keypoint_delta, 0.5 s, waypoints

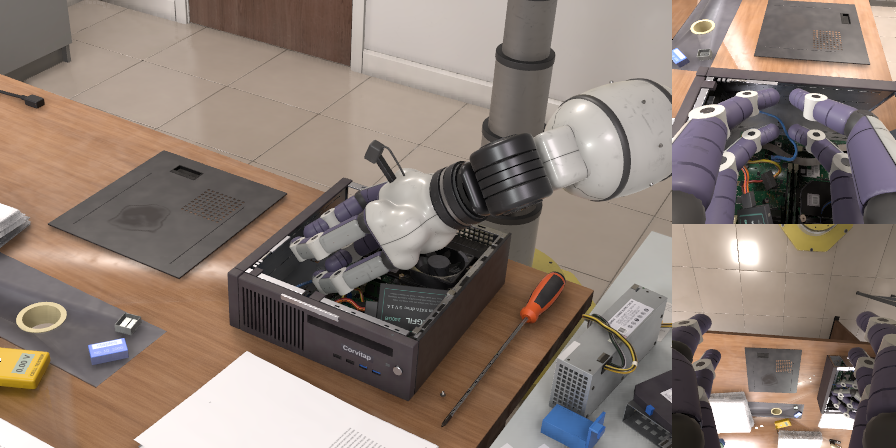R -24 566 1749, 0 100 0, 88 0 -47, 202, tips 29 -117 235, 29 116 235, -29 116 235, -29 -116 235. L -3 860 1229, -70 62 35, 45 0 89, 13, tips 30 19 234, 29 -19 235, -29 -19 235, -29 20 235. Camera 930, 1 55 84, 100 -2 0

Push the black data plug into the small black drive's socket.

R500500500i500500500m500500500 L492510503503501504499501496t500500500i500500500m500500500r500500500
